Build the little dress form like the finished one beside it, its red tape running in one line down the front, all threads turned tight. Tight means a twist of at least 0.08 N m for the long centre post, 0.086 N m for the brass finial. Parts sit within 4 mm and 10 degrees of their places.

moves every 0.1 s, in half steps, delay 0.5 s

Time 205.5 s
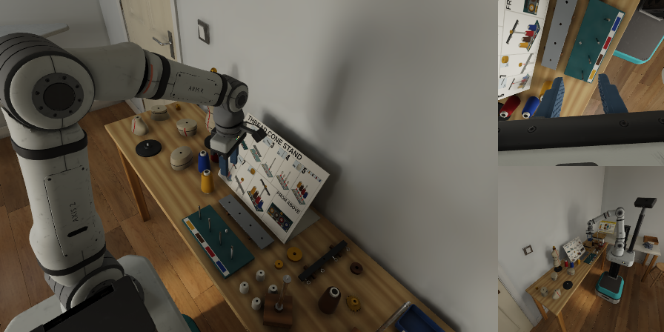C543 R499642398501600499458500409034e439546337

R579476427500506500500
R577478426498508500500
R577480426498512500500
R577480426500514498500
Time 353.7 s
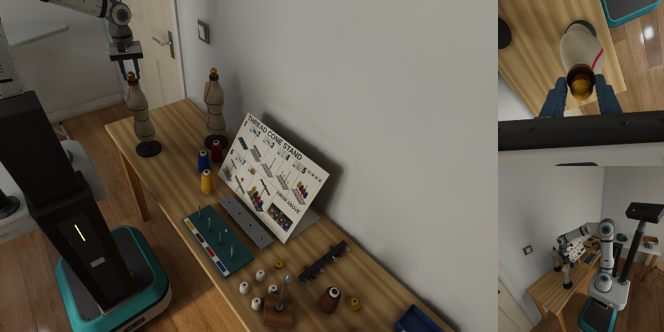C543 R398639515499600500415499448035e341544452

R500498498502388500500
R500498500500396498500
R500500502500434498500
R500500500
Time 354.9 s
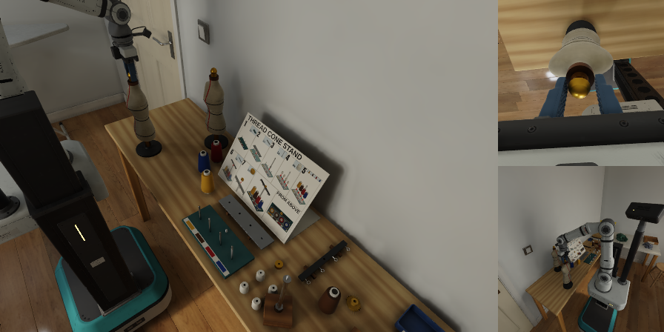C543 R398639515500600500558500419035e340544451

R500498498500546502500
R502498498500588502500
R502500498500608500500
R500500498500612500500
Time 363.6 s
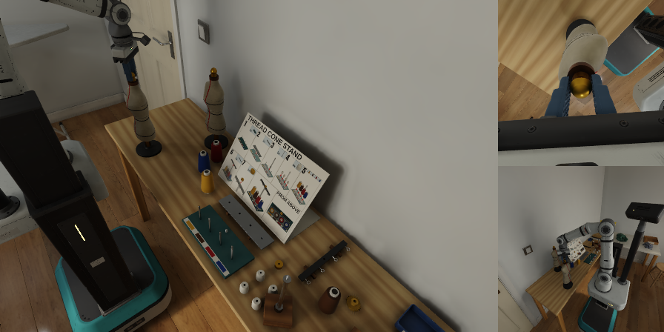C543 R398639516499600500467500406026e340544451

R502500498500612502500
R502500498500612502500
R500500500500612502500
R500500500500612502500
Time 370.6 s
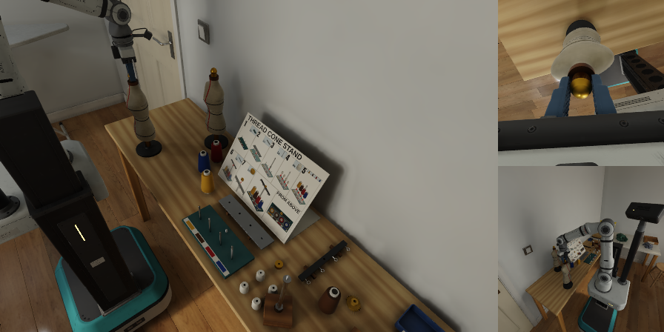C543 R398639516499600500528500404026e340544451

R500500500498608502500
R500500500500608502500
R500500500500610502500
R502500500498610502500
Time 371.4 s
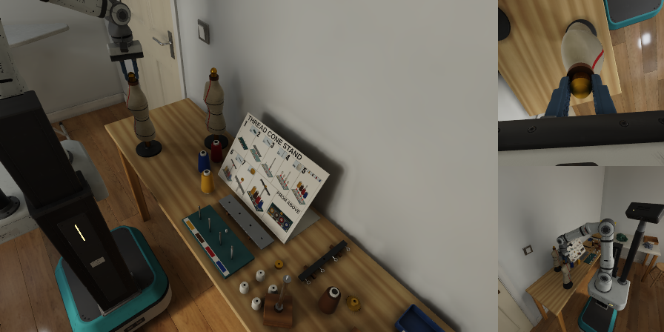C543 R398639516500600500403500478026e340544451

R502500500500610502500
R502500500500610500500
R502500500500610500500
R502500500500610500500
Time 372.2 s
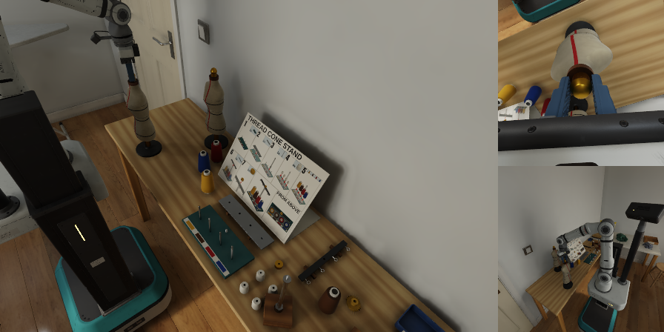C543 R397639516499600500484500599026e341544452

R502500498498610502500
R500500498498610502500
R500500500498610502500
R500500498500610502500
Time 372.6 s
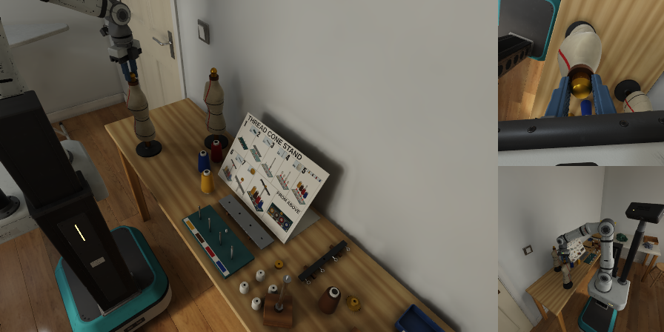C543 R398639516499600500561500579026e340544451

R500500498500602502500
R500500498500566500500
hold
hold
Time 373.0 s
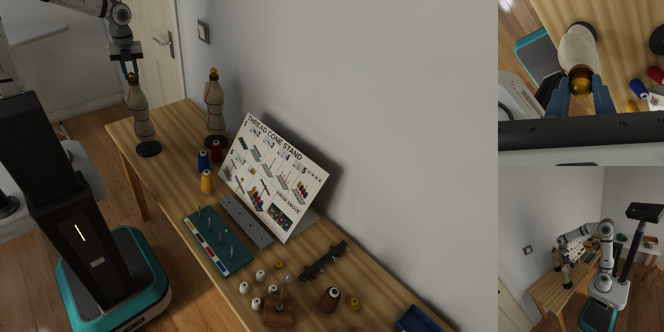C543 R398639516499600500600501510026e341544452

hold
R500500500498500500511
hold
R500500500500500500500
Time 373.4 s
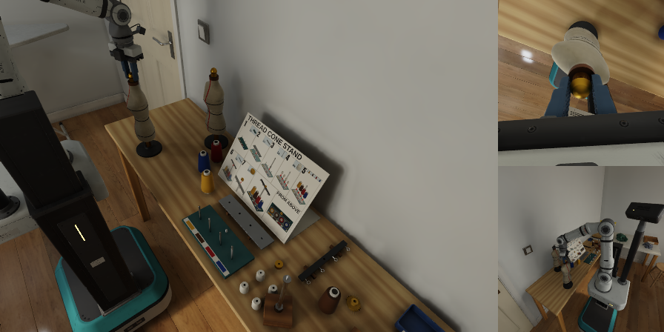C543 R398639516500600501588501453026e340544451

hold
hold
hold
R500498500500458500500
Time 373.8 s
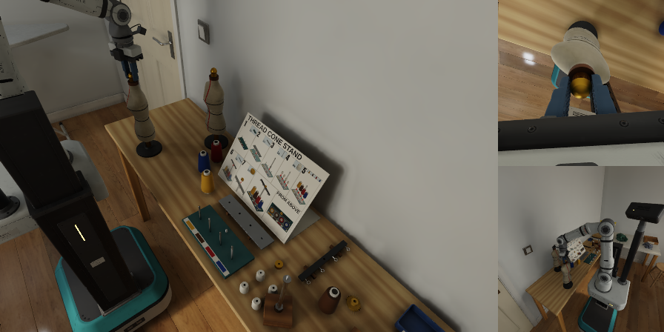C543 R398639516499600500588500453035e341545452

R500498498500414500500
R500500498500396500500
R502500500500402500500
R502500500500438500500
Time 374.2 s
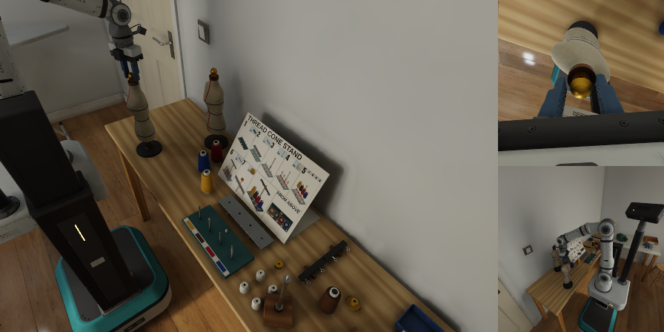C543 R398639516499600500588501453037e341544452

hold
R498500500500496500500
R498500500500500500479
hold
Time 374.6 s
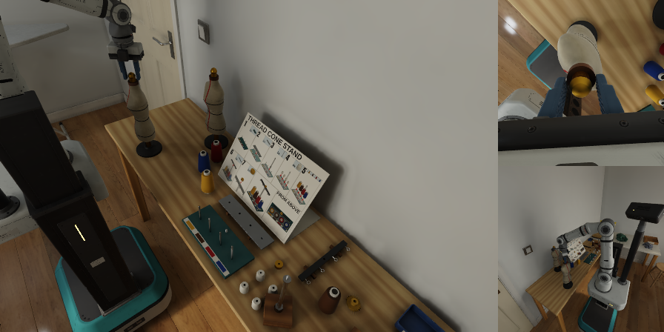C543 R398639515499600500598501519037e341545452

hold
hold
hold
hold
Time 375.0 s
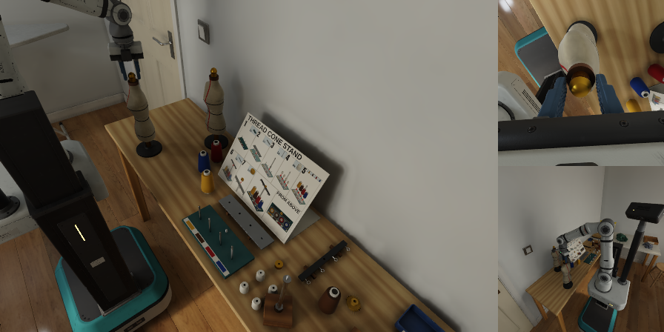C543 R398639515499600500596501529037e341545452

R502498500500506500500
R502498500500544500500
R500500500500584500500
R500500500500602500500
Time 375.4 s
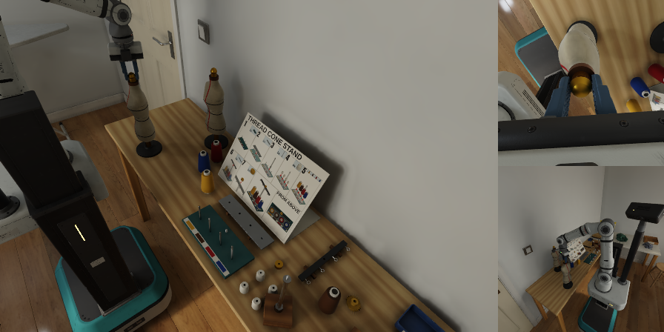C543 R398639515499600500596501528026e341545452

R502498500500600500500
R502498500500564500500
R502500500500524500500
hold
hold
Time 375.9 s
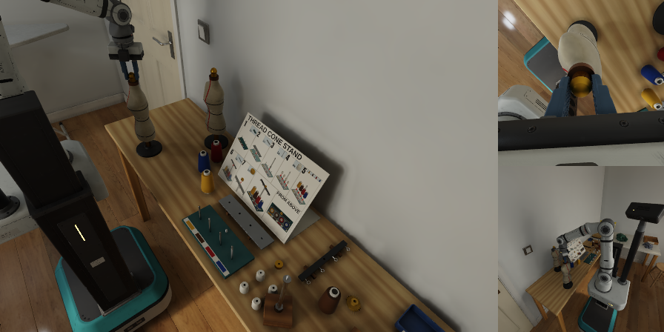C543 R398639515499600500599501488026e341544452

R500500500500500500517
hold
hold
hold
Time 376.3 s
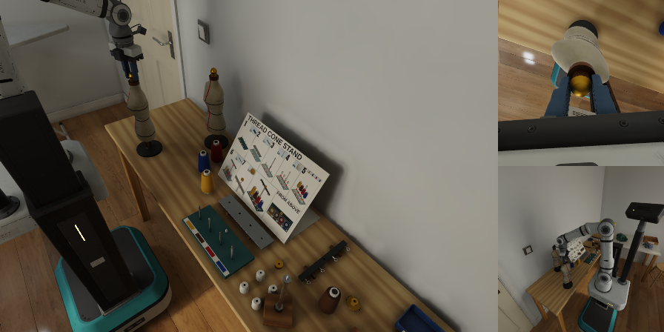C543 R398639515499600500588501453026e341544452

R500496500
R500486500
R500472500
R500450498
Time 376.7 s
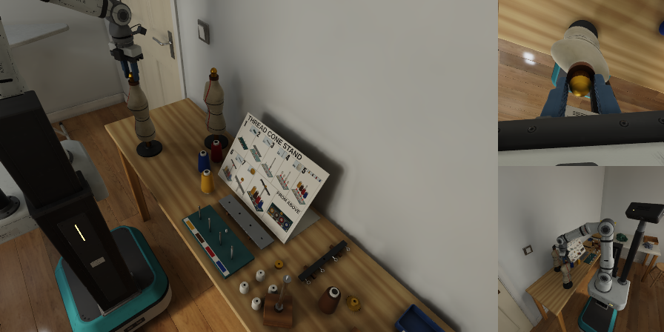C543 R398639515499600500588501453042e341544451

R500432498
R497434493500502500500
R490446488
R474456472
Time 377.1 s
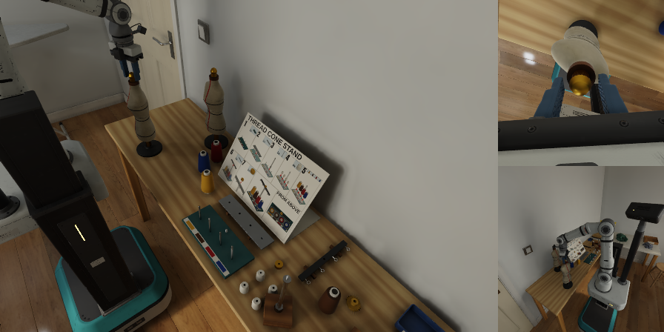C543 R398637515499600500588501453043e340544451

R458464453500496500500
R446470440500492500500
R441474437498490500500
R446482442
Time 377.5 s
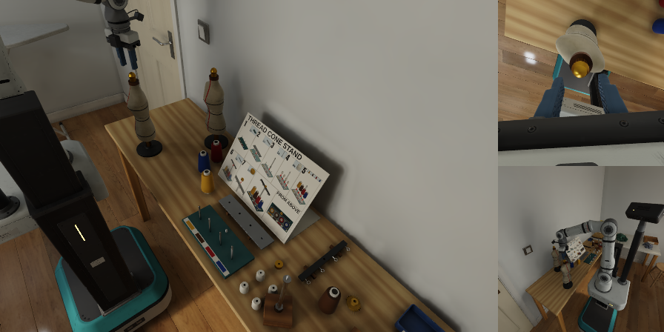C543 R398624514499600500588501452043e336544446

R457488451500502502500
R472492470500508502500
R488496486500508500500
R497498495
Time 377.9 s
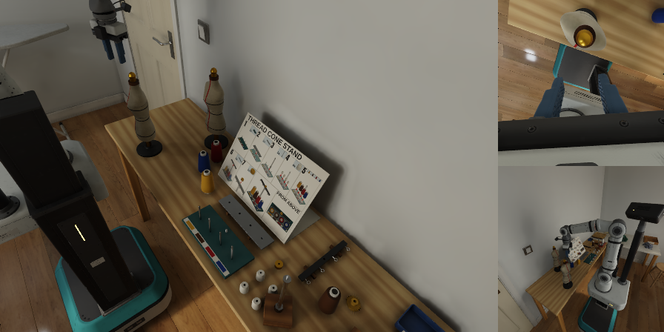C543 R388617504500600501589501455043e325545434

hold
hold
hold
hold
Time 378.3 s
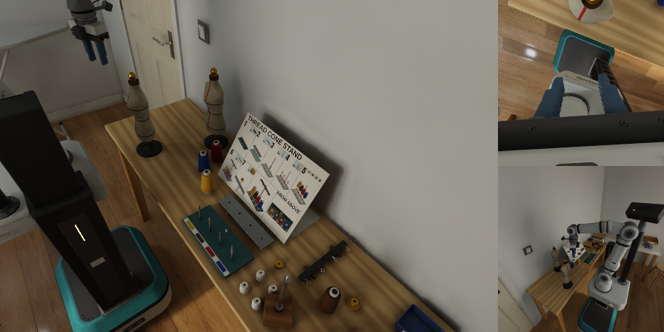C543 R380614495499600500588501453043e318547426

hold
hold
hold
hold
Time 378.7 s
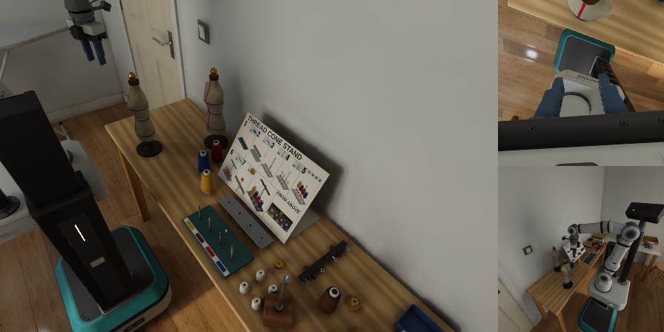C543 R380614495500600500588501453043e318547426

hold
hold
hold
hold
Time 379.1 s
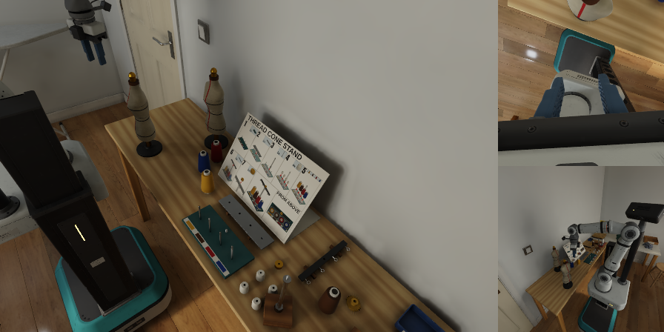C543 R380614495499600500588501453043e318547426

hold
hold
hold
hold
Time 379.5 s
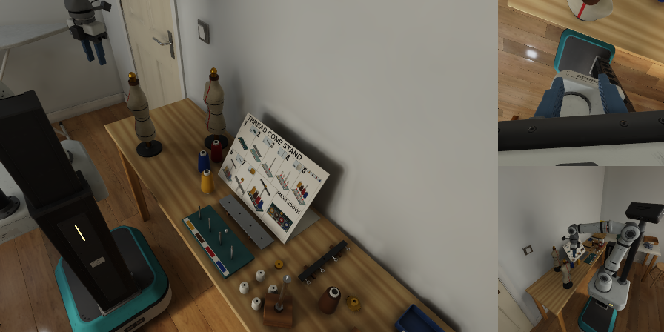C543 R380614495499600500588501453043e318547426

done
